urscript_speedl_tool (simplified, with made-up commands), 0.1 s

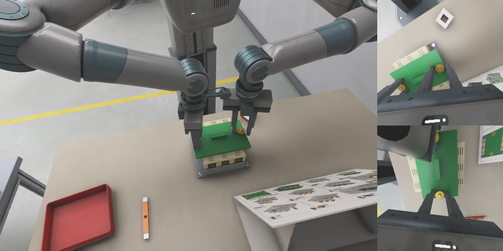R -23 563 392, 0 100 0, -7 0 -100, 36. L 126 559 419, 0 100 0, 99 0 -16, 37. Base. Camera 676, -7 78 63, 100 9 0

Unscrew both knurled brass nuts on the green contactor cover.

right: speedl(in_tool([0.007, -0.005, 0.000, 0.00, 0.00, 0.00]), a=5)
right: rq_move(183)
left: speedl(in_tool([0.000, 0.000, 0.000, 0.00, 0.00, 0.00]), a=5)
left: rq_move(182)
set_base([0.000, 0.000, 0.00])
